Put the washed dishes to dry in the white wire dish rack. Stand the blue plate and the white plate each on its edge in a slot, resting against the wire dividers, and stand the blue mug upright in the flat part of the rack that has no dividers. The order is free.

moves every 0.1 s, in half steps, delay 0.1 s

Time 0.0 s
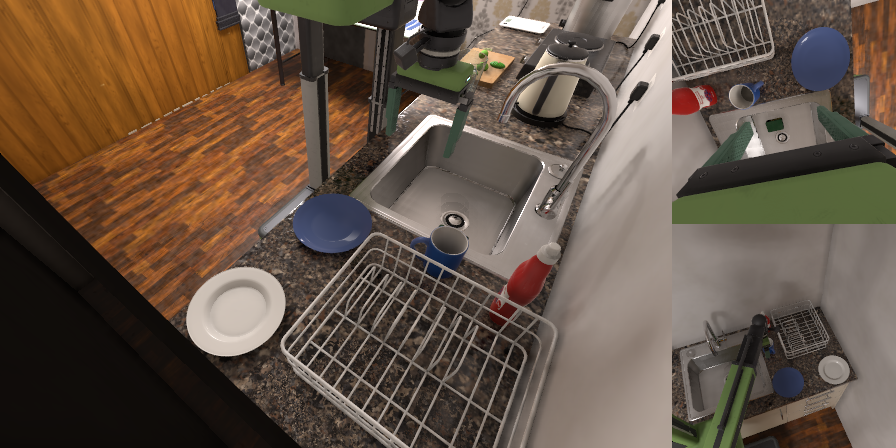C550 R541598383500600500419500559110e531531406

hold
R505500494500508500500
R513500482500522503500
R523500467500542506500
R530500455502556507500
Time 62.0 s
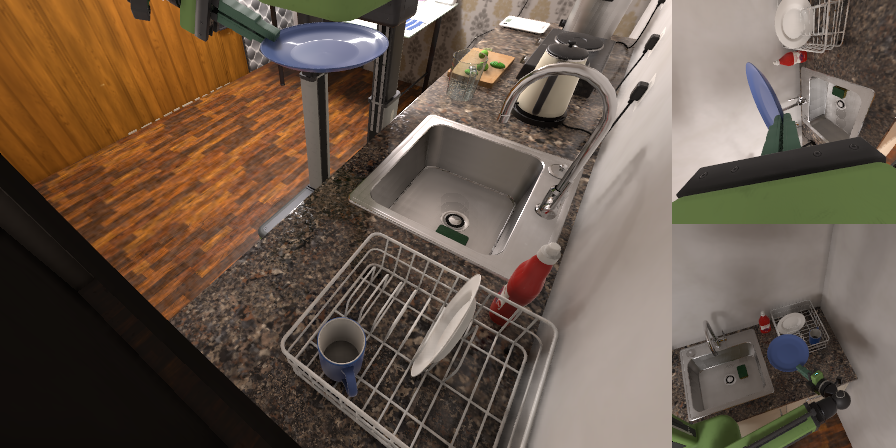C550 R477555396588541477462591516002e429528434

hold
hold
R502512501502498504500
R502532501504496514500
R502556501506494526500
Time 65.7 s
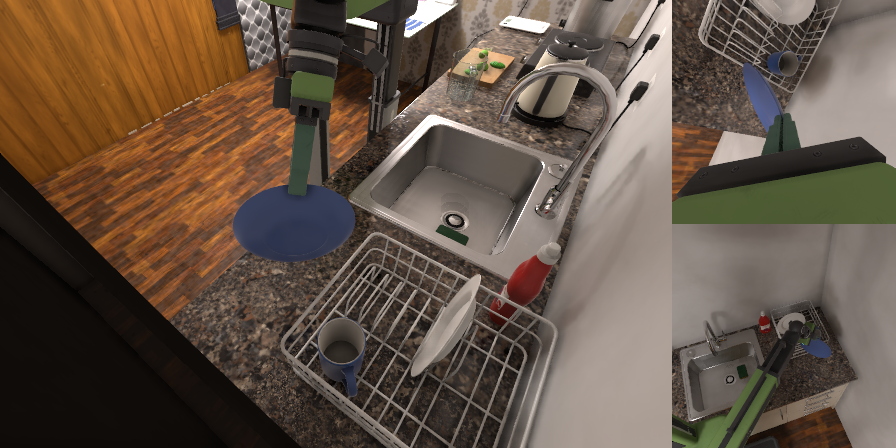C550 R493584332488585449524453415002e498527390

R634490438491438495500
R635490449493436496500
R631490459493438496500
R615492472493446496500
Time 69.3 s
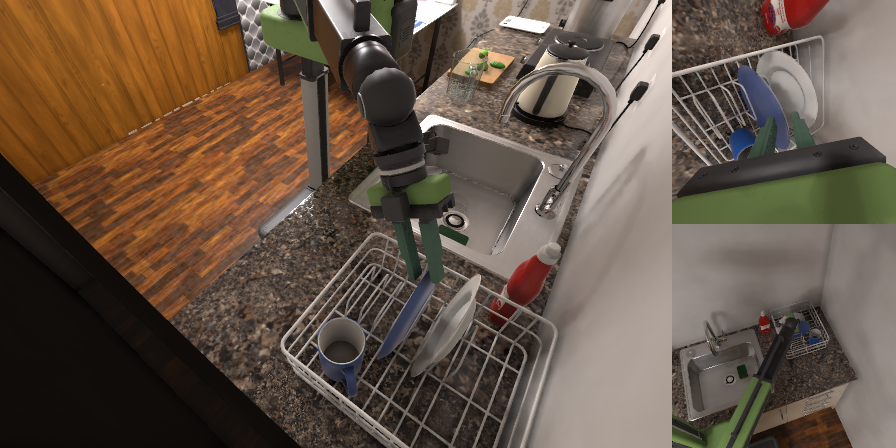C550 R537612316527582449571447453041e514557374

hold
R501500498
hold
hold
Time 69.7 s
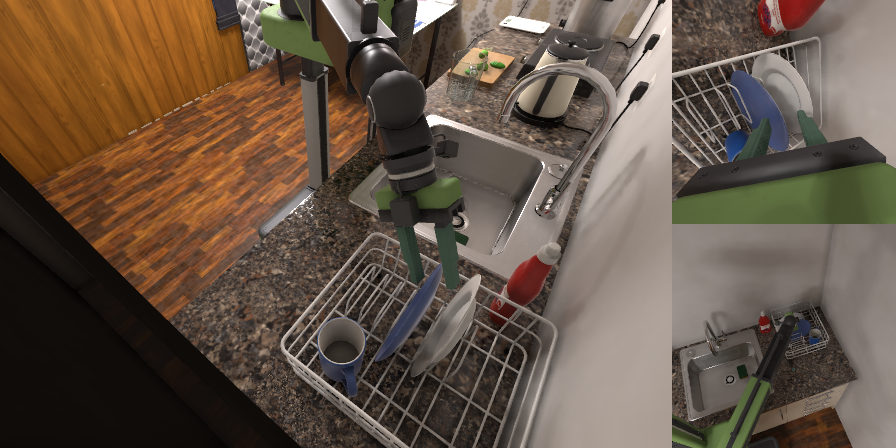C550 R539612315527582449571447453046e515557373

hold
R499490502495500493500
R497480503490500487500
R493464505484500479500
R492454506481498473500
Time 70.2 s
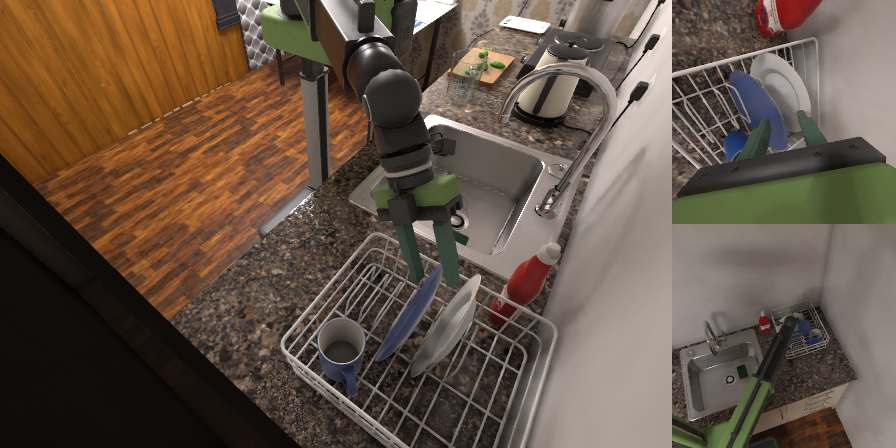C550 R538610315531579447568443454046e511557376

R487444510479498469500
R477440515479500469500
R458444528481502473500
R441452539484502479500
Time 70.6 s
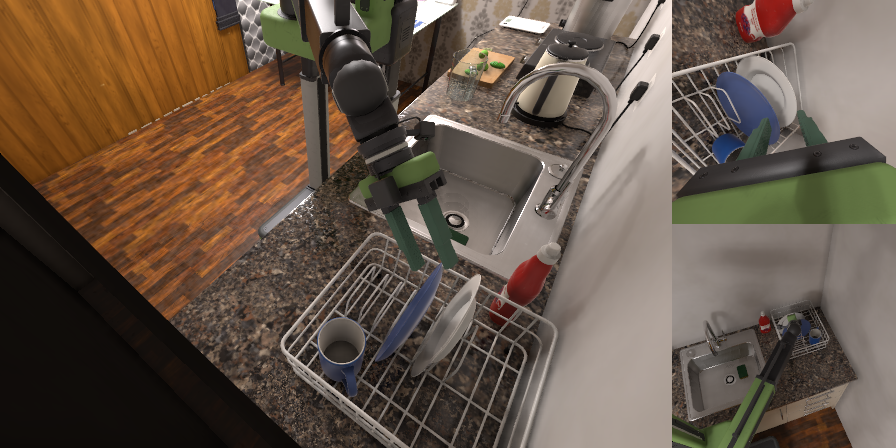C550 R536601317544565438557426463046e501557385

R436468545489500485500
R441480542
R456492534
R467496524498500499500
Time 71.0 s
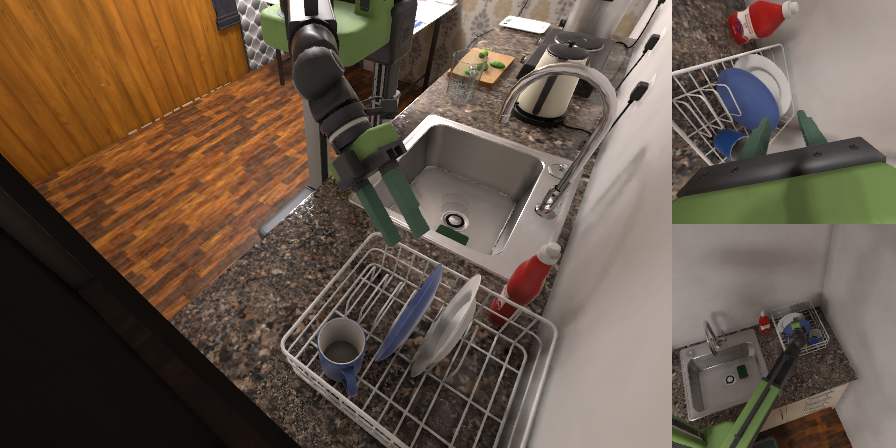C550 R525595325549557434550420468046e489557395

R480498514
hold
hold
hold
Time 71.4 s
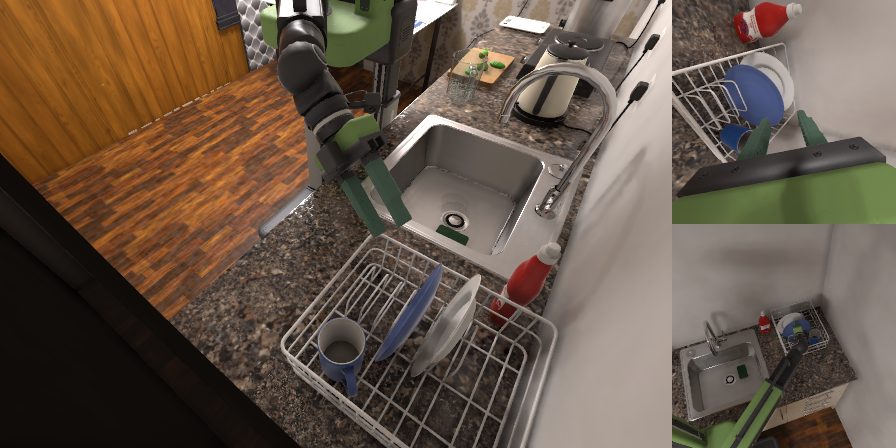C550 R522595327549557434550419468046e487557397

hold
hold
hold
hold
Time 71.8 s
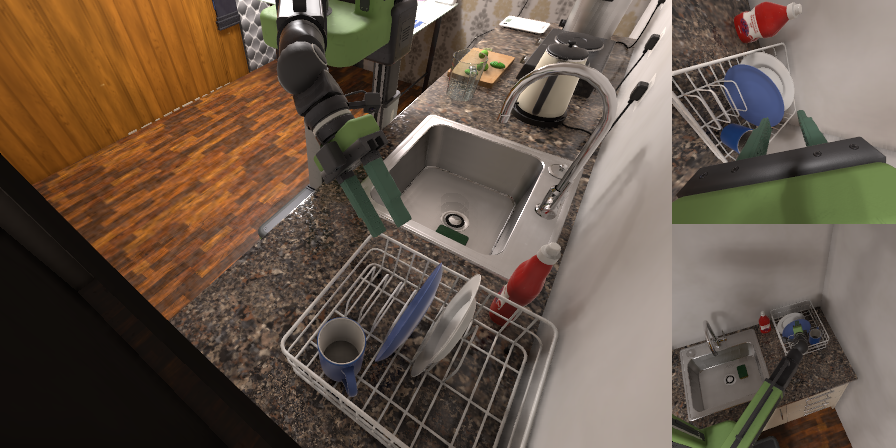C550 R522595327549557434550419468046e487557397

hold
hold
hold
hold
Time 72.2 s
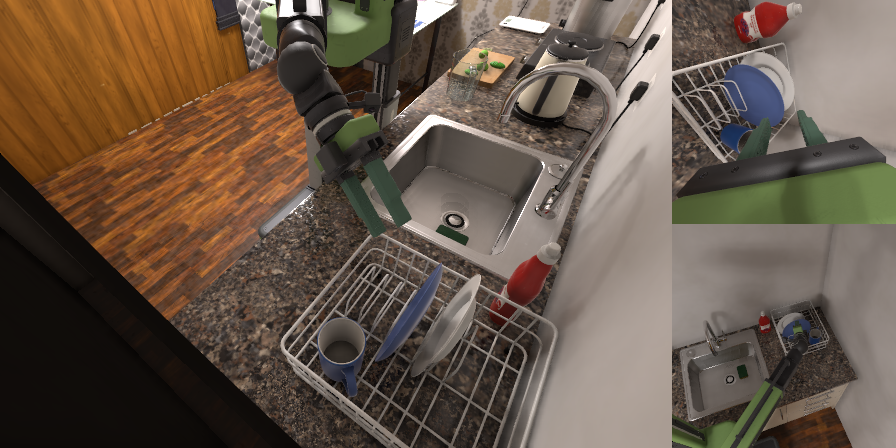C550 R522595327549557434550419468046e487557397

done
